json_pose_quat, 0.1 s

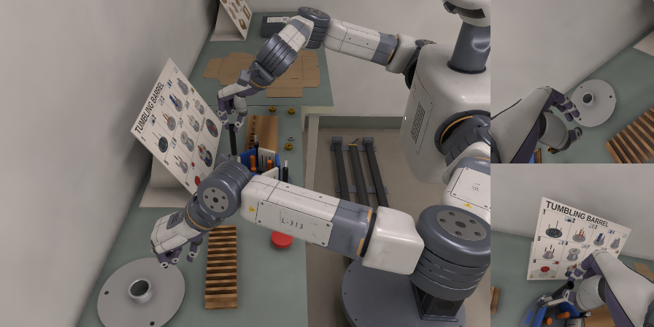R 593 58 234, 7 13 -99, 89 -46 0, 3, tips 15 34 124, 16 59 126, 7 45 62, -10 43 56, -22 42 51. L 650 419 175, 0 0 -100, -100 0 0, 17, tips 15 -31 124, 24 -62 125, 6 -63 125, -10 -40 66, -21 -39 60. Base. Camera 455 856 771, 11 -77 -63, -99 -10 -5
{"right": {"position": [0.593, 0.058, 0.234], "rotation": [0.039, -0.852, -0.518, -0.065], "gripper": 0.003, "thumb": [0.015, 0.034, 0.124], "index": [0.016, 0.059, 0.126], "middle": [0.007, 0.045, 0.062], "ring": [-0.010, 0.043, 0.056], "little": [-0.022, 0.042, 0.051]}, "left": {"position": [0.650, 0.419, 0.175], "rotation": [0.002, -0.707, 0.708, 0.002], "gripper": 0.017, "thumb": [0.015, -0.031, 0.124], "index": [0.024, -0.062, 0.125], "middle": [0.006, -0.063, 0.125], "ring": [-0.010, -0.040, 0.066], "little": [-0.021, -0.039, 0.060]}, "base": [0.000, 0.000, 0.000]}

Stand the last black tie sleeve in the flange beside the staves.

{"right": {"position": [0.595, 0.080, 0.230], "rotation": [0.039, -0.862, -0.501, -0.068], "gripper": 0.000, "thumb": [0.017, 0.045, 0.121], "index": [0.018, 0.049, 0.122], "middle": [0.007, 0.045, 0.063], "ring": [-0.010, 0.044, 0.055], "little": [-0.021, 0.042, 0.051]}, "left": {"position": [0.650, 0.418, 0.175], "rotation": [0.002, -0.706, 0.708, 0.002], "gripper": 0.016, "middle": [0.006, -0.062, 0.125], "little": [-0.021, -0.039, 0.059]}}
